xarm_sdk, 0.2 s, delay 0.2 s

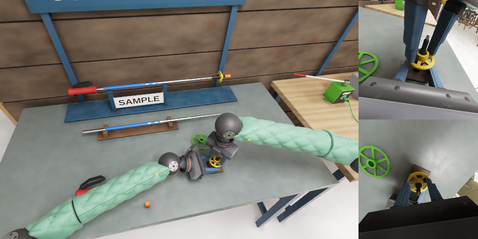R 657 131 70, 0 0 -100, -61 -80 0, 42. L 655 134 26, 24 -91 -34, -97 -25 0, 43. Base. Camera 217 292 783, 67 0 -74, 5 -100 3
right.set_servo_cartesian([657.2, 131.1, 70.5, 180.0, 0.1, -37.3])
right.set_gripper_position(326)
left.set_servo_cartesian([655.2, 134.2, 25.6, 180.0, -70.0, -75.2])
left.set_gripper_position(330)
base.move(0.0, 0.0, 0.0)

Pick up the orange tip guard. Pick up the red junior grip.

right.set_servo_cartesian([657.1, 131.2, 100.4, 180.0, 0.1, -37.3])
left.set_servo_cartesian([649.5, 157.2, 34.8, 180.0, -70.0, -75.3])
